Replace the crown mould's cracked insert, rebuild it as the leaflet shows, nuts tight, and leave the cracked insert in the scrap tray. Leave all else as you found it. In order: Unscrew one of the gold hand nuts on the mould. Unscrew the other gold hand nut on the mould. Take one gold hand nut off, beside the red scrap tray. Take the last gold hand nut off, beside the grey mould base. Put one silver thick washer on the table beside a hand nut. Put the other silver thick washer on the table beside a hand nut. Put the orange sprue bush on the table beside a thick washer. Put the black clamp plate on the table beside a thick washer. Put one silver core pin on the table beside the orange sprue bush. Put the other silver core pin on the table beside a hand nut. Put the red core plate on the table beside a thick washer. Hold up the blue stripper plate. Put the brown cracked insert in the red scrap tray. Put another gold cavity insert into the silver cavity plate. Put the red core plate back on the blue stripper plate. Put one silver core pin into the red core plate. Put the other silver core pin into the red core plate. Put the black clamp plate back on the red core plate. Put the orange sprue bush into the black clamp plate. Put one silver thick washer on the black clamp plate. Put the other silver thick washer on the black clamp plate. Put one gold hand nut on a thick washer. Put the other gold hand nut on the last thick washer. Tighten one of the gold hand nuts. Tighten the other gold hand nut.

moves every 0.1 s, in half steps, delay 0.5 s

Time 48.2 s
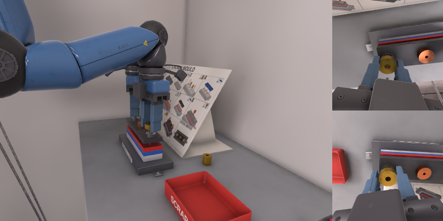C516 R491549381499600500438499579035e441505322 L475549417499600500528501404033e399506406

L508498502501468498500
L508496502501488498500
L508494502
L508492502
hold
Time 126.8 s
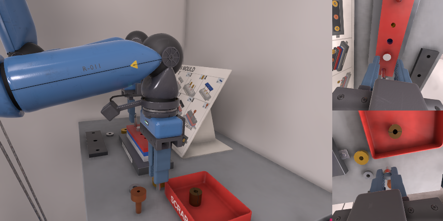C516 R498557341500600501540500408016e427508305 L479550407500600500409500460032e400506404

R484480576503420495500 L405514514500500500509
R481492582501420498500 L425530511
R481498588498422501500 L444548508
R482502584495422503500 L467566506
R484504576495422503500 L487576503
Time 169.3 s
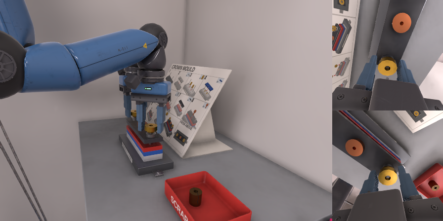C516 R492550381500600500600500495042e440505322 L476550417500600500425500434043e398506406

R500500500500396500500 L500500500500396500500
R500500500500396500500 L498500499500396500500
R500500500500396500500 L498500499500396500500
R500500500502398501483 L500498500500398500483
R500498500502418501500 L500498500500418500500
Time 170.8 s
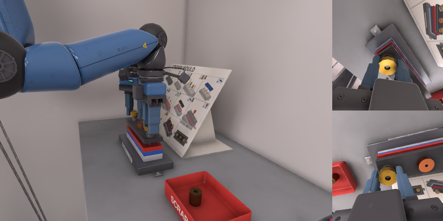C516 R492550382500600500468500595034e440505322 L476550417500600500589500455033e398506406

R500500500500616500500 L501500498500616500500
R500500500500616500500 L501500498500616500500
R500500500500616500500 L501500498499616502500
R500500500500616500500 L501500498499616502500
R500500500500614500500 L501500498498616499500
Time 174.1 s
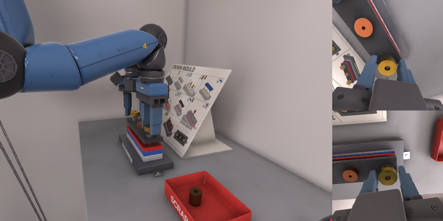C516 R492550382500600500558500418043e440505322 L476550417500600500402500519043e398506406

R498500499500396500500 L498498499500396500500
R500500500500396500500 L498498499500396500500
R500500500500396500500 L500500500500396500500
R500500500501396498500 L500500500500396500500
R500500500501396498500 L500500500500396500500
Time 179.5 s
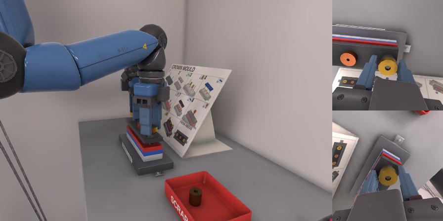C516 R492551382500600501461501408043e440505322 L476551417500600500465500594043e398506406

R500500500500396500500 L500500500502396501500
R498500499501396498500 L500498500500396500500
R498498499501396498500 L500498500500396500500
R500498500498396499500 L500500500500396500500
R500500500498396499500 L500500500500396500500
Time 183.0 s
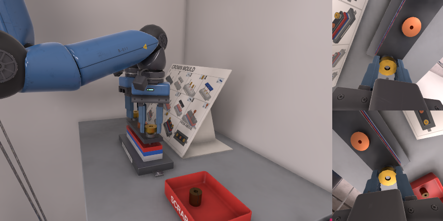C516 R492551382500600500599500486033e440505322 L476551417500600501419500441033e398506406

R500500500500612500500 L501498498499612502500
R500500500500590500500 L501498498499590502500
R500500500500564500510 L501498498499564502510
R500498500500536500500 L501498498499536502500
hold
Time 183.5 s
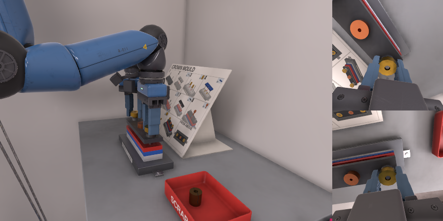C516 R492551382500600500530500405033e440505322 L476551417500600501412500547033e398506406

hold
R500500500500500500500 L498500499
hold
L498500499500500500500
hold
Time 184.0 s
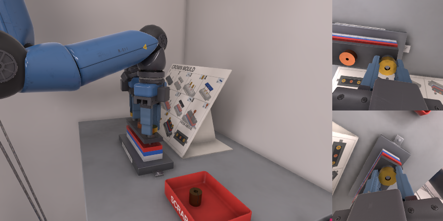C516 R492551382500600500457500410033e440505322 L476551417500600500468500595033e398506406

L500500500
hold
hold
R500498500500478500500 L500498500500478500500
R500498500500452500500 L500498500500452500500
R500500500500426500500 L500500500500426500500
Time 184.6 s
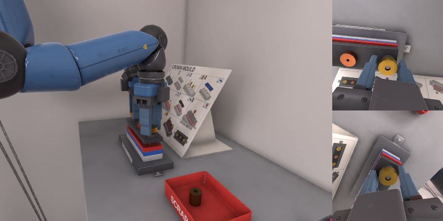C516 R492551382500600500457500410043e440505322 L476551417500600500468500595043e398506406

R500500500500406500500 L500500500502406501500
R500500500500398500500 L500500500502398501500
R500500500500396500500 L500500500500396500500
R500500500500394500500 L498500499500394500500
R500498500500394500500 L498498499500394500500
R498498499500396500500 L500498500500396500500
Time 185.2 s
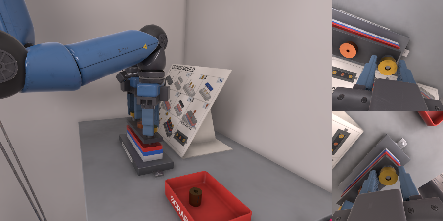C516 R492551382500600500500500400043e440505322 L476551417500600500430500572043e398506406

R498500499500396500500 L500500500500396500500
R500500500500396500500 L500500500500396500500
R500500500501396498500 L500500500500396500500
R500500500501396498500 L500500500500396500500
R500500500500396500500 L500500500500396500500
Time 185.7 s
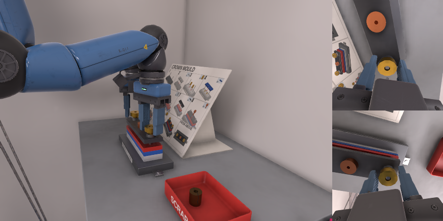C516 R492551382500600500579500439043e440505322 L476551417500600500401500489043e398506406

R500498500500396500500 L500498500502396501500
R500498500500396500500 L500498500502396501500
R500500500500396500500 L500500500500396500500
R500500500500396500500 L498500499501396498500
R499500498500396500500 L498500499501396498500
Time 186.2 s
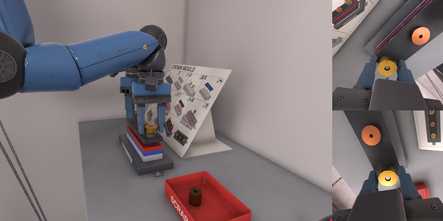C516 R492551382500600500594500535043e440505322 L476551417500600500457500410043e398506406

R498500499500398500483 L500500500500398500483
R500500500501418498500 L500498500500418500500
R500498500501442498500 L500498500500442500500
R500498500500470500500 L500500500500470500500
R500500500500496500500 L500500500500496500500
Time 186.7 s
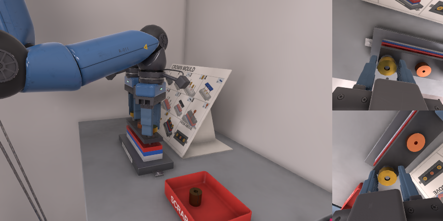C516 R492551382500600500521500598043e440505322 L476551417500600500553501415043e398506406

R500500500500524500500 L500500500500524500500
R500500500500552500500 L500500500500552500492
R500500500499582502500 L500500500500582500500
R500500500502604501500 L500500500500604500500
R500500500500614500500 L501500498500614500500
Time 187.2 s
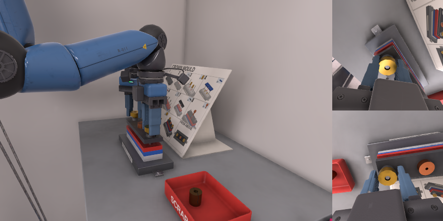C516 R492551382500600500456500590034e440505322 L476551417500600500594501467033e398506406

R500500500500616500500 L501500498499616502500
R499500502500616500500 L501500498499616502500
R499500502499616502500 L501500498499616502500
R499500502499616502500 L501500498499616502500
R499500502500614500500 L501500498499616502500
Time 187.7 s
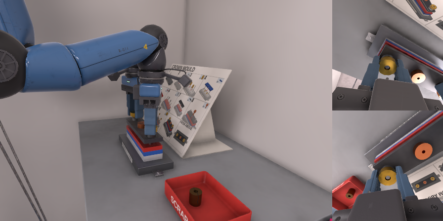C516 R492551382500600500525500597033e440505322 L476551417500600501550501413033e398506406

R499500502502614501500 L501500498499616502500
R499500502502616501500 L501500498499616502500
R499500502502616501500 L501500498499616502500
R499500502502616501500 L501500498499616502500
R499500502502616501500 L501500498499616502500
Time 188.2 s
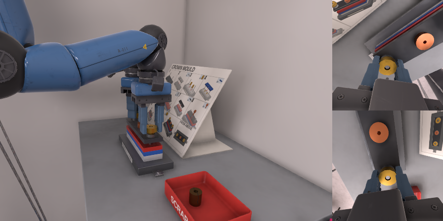C516 R492551382500600500598500520033e440505322 L476551417500600501444500417033e398506406

R500500500502616501500 L501500498499616502500
R500500500502616501500 L501500498499616502500
R500500500502612501500 L501500498499612502500
R500500500502590501500 L501500498499592502500
R500500500502564501510 L501500498499566502510
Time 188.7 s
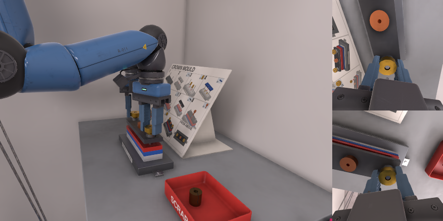C516 R492551382500600500561500420033e440505322 L476551417500600501401500515033e398506406

R500500500502536501500 L500500500499534502500
L500500500499512502500
R500500500502502501500
R500500500
hold
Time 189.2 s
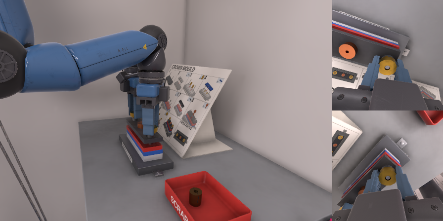C516 R492551382500600500468500405033e440505322 L476551417501600500458500591033e398506406

hold
hold
hold
hold
R500500500500476500500 L498500499500476500500
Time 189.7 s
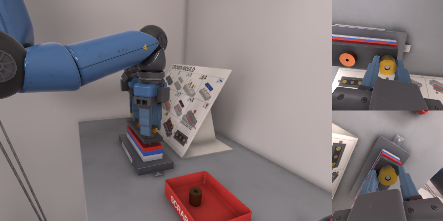C516 R492551382500600501458500409043e440505322 L476551417500600500468500595033e398506406

R500500500500450500500 L498500499500450500500
R500498500500424500500 L500500500500426500500
R500498500501402498500 L500500500500406500500
R500500500501392498500 L500498500502396501500
R498500499500390500500 L501498498502396501500
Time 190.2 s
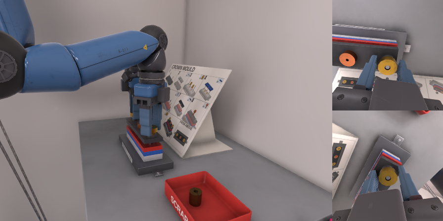C516 R492551382500600501458501409043e440505322 L476551417500600500468500595043e398506406

R500500500500390500500 L501500498500396500500
R500500500500390500500 L498500499500394500500
R500500500501390498500 L499500502500394500500
R500498500501392498500 L500500500500396500500
R498498499498392499500 L500498500500396500500
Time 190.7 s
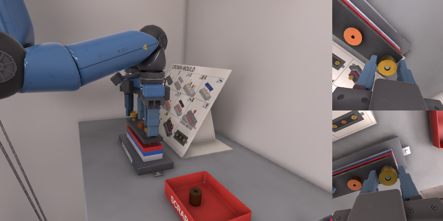C516 R492551382500600501533501406043e440505322 L476551417500600500412499547043e398506406

R500500500498390499500 L500498500500396500500
R500500500500390500500 L500500500500396500500
R500500500500392500500 L500500500500394500500
R500500500500392500500 L498500499502394501500
R498500499500390500500 L498500499502396501500
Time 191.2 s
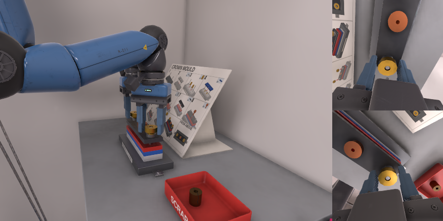C516 R492551382500600501600500494043e440505322 L476551417499600500419500441043e398506406

R498500499502390501500 L500500500501396498500
R500500500502392499500 L500500500501396498500
R500498500501392498500 L500498500500396500500
R500498500500394500483 L500498500500398500483
R500500500500414500500 L500500500500418500500
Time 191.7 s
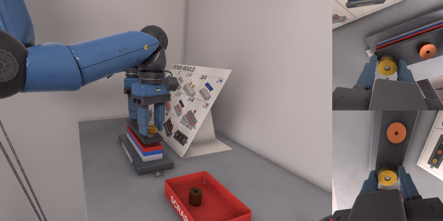C516 R492551382500600500554500584043e440505322 L476551417499600500508501400043e398506406

R500500500500440500500 L500500500500442500500
R500500500500468500500 L500500500500470500500
R500498500500494500500 L501500498500496500500
R500498500500522500500 L501500498500522500500
R500498500500548500500 L500500500500546500492
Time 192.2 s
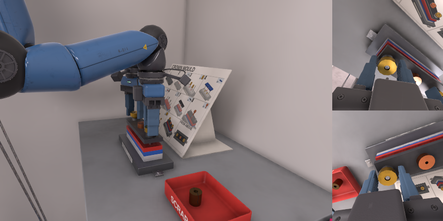C516 R492551382500600500464499593043e440505322 L476551417500600500583501444043e398506406

R500498500500576500500 L500500500500574500500
R500498500500596500500 L500500500498596499500
R500498500500602500500 L500500500498604499500
R500498500500604500500 L500500500500606500500
R500498500500606500500 L500500500500606500500
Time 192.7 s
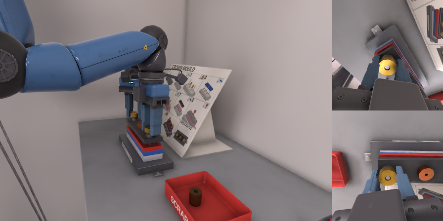C516 R492551382500600500450500586034e440505322 L476551417499600500590501457033e398506406

R499498502500606500500 L501500498500606500500
R499498502500606500500 L501500498500606500500
R499498502500606500500 L501500498499606502500
R499498502500604500500 L501500498499606502500
R499498502500606500500 L501500498498606499500
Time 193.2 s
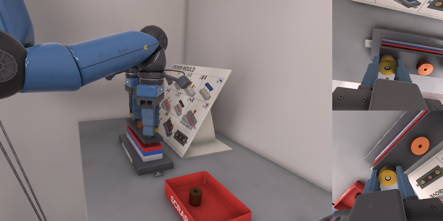C516 R492551382500600500540500592034e440505322 L476551417500600501519501402033e398506406

R499498502500606500500 L501500498498604499500
R499498502502602501500 L501500498499602502500
R499498502502582501500 L501500498499584502500
R500498500500564500500 L501500498498564501500
R500500500500562500500 L501500498498562501500
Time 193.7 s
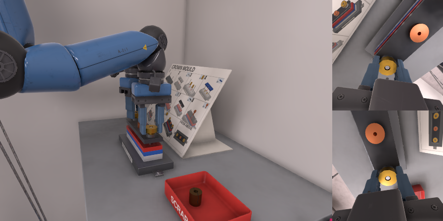C516 R492551382500600500597500524034e440505322 L476551417500600501433500425033e398506406

R500500500500564500500 L501500498499566502500
R500500500499560502500 L501500498500562500500
R500500500501554502492 L501498498500556500500
R500500500502546501500 L501498498500548500500
R500500500500538500500 L501498498500538500500
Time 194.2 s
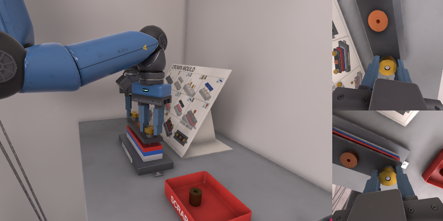C516 R492551382500600500582500443033e440505322 L476551417500600501400500501033e398506406

R500500500500522500500 L500498500500524500500
L500498500
hold
hold
hold
